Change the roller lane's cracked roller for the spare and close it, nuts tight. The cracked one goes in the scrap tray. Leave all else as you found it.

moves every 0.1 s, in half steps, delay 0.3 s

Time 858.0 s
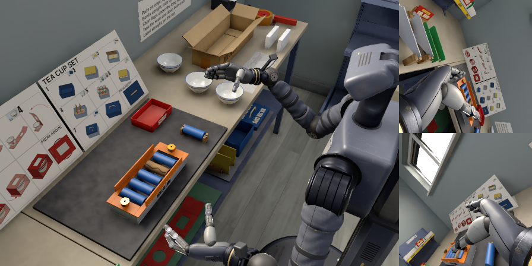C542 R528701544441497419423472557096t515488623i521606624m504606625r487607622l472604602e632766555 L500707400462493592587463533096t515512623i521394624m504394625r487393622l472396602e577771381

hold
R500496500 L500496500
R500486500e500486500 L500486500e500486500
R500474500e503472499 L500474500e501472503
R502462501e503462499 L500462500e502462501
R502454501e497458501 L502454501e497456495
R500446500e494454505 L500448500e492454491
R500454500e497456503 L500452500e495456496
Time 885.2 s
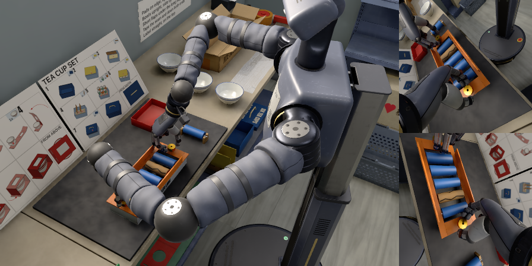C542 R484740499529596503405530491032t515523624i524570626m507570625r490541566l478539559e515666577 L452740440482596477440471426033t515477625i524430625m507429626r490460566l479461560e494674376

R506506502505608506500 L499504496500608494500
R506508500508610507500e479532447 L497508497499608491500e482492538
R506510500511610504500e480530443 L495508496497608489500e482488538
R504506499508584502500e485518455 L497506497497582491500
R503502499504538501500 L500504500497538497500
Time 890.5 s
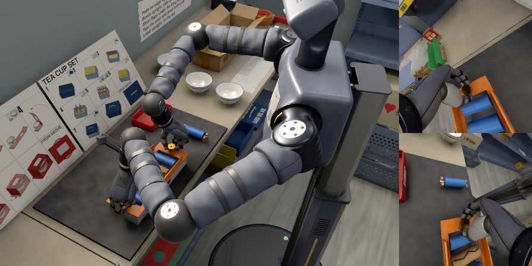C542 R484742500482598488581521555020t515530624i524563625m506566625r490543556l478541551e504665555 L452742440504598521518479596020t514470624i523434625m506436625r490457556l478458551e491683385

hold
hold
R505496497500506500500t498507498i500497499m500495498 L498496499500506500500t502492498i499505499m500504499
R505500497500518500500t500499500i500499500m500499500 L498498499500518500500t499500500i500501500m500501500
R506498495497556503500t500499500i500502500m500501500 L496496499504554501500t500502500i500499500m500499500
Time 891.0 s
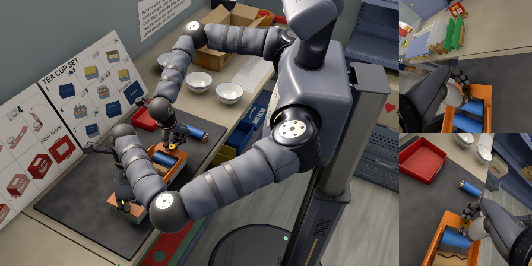C542 R484741500487598484561521576020t515530624i524563625m506566625r490543556l478541551e504663554 L452742440498598521489479597020t515470624i523434625m506436625r490457556l478458551e490682387

R506494494496592505500t500498500i500503500m500503500e511516526 L494494500506590500500t500502500i500497500m500497500
R506494494496606507500t500497500i500504500m500504500e513510533 L494492500507606498500t500503500i500496500m500496500
R504494493498608508500m500502500e515506538 L494492500508610496500t500503500m500497499
R501494496498608506500i499501500e517508539 L497496501506610495500i500500499
R501494496500608506500t500499500r500499501l500500501 L497494503504608495500t500502500i500502500
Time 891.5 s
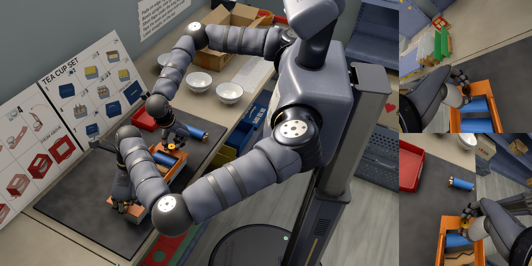C542 R485741500479597489586524546025t515528624i524566625m506569625r490543556l478541551e505666557 L451741440507597523527476593025t514472624i524432625m506433626r490457556l478458551e492679382

R499498496501608504500t500499500e518500537 L499498504501608496500i500501500r500502504l500501501e518480468
R497500495500608500500l500499501 L498498506500608500500t501502500r500501504l501502505
R497498497498608499500t500499500i500501500r500498503l501499503e520492538 L500498506500608500500i500499500r500503504l500502504
R497500497498608499500t500499500r500499506l500500503 L503500505500608500500r500501505l501502506
R496498499500606500500t500499500i500502500r500499505l501499503 L503500503502606501500e508490488
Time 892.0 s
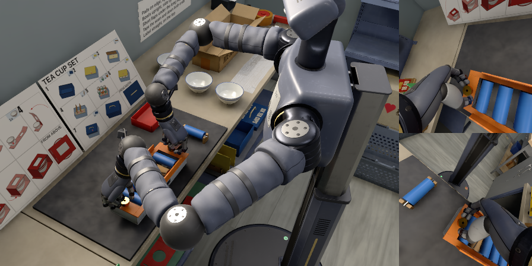C542 R485740499476595518576530442030t515525624i523568625m506571625r490542557l478541552e511667569 L451740440529595504595470513031t514476624i524431625m506430625r490459558l478459551e498673370

R496498501500604500500r500499503 L503500503502604501500r500499503l501500504
R496500501500602500500r500499503l500500502 L504500501500600500500r500500502
R496500501500600500500r500500502l500500502 L506500502500600500500r500500502l500500501
R495500503500598500500r500500502 L506500502500600500500
R497500503500598500500r500500502l500500502 L504500501500598500500
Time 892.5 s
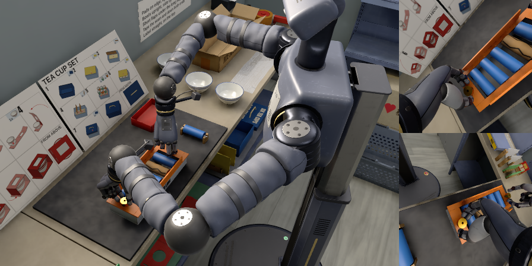C542 R484740499503595530490530405031t515524624i523570625m506571625r490540563l479540556e515664577 L451740440519596477561471427033t515477624i524430625m506430625r490459564l479461559e499671368

R497500503500602500500 L504500499500600500500e481504528
R497500503499606502500 L506500500500606500500
R499500504499608502500l501499501 L505500497500608500500
R499500504498608499500 L503500497500608500500e479498535
R501500504500608500500 L504500495500608500500
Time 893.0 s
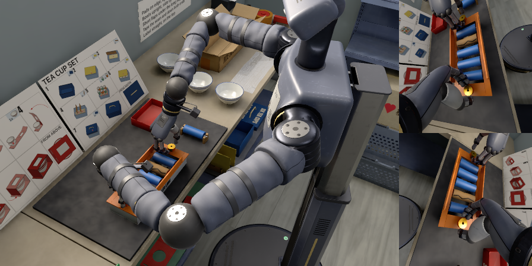C542 R484740499524595517422530445032t515524624i523570625m506571625r490540566l478540558e516664578 L452740440496596471485470406032t515477624i524430625m506430625r490460566l479461560e496673373

R503500505500608500500 L504500495501610498500
R503502503501608503500e480524462 L502502494501610496500e484494533
R505506504505608504500 L497504495500608492500
R506508502509610505500 L497508495499606489500
R506510500511608504500e480528443 L497510497497608491500e483492534
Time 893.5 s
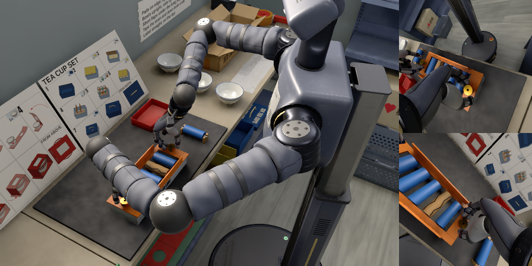C542 R484740499526596488413529539032t515524624i523570625m506571625r490540566l479539559e513671573 L452740440473596489411471466032t515477624i524430625m506430625r490460566l479461560e490673382

R504506499510582503500e482510457 L496506499498584493500e490488524
R503502499504540501500 L498502499499538496500
R501500498500510500500 L502500501498508499500
hold
L500500500500500500500
